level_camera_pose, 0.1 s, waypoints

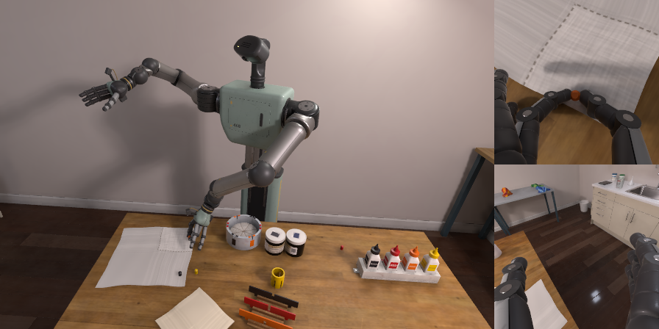R -602 399 1177, -56 34 -75, -81 -3 59, 126, tips 0 -75 145, 23 74 147, 0 74 147, -23 74 147. L -223 986 1051, -49 82 -30, -44 7 90, 6, tips 0 11 144, 23 -88 140, 0 -13 146, -23 -85 141. Base. Camera 1007, 2 49 87, 100 -5 0
R349600544444534425419497559126t500500500i500500500m500500500r500500500 L444747513451582470456507590006t500500500i500500500m500500500r500500500 B500500500

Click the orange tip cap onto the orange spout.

R350600544444534425419497559126 L445742512451582470456507589000t500479488i500509504m500535479r500507504
